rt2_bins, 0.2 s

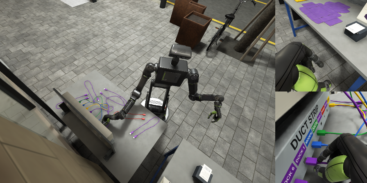R 573 -588 58, 62 -42 -66, -55 -83 1, 0, tips 15 38 124, 15 61 127, 7 43 74, -10 40 66, -21 39 60. L 392 454 179, 40 -45 -80, -75 -67 1, 18, tips 15 -23 124, 15 -70 125, 6 -43 74, -10 -41 66, -22 -39 60. Base. Camera 985 -277 1310, -57 -2 -82, -15 99 8

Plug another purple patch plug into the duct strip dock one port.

0 128 129 128 128 128 128 255 128 128 128 128 126 127 128 128 128 128 128 128 128 128 128 128 128 128 128 128 128 205 128 128 128 128 128 128 128 128 128 128 128 128 128 128 128 128 128 128
